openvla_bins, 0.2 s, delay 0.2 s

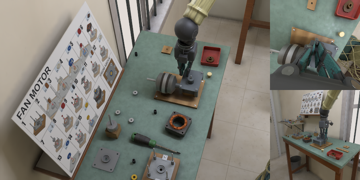R 209 -86 1501, 10 59 80, 94 21 -27, 12. Camera 1278, -9 -59 -80

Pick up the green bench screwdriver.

112 140 108 125 109 101 141
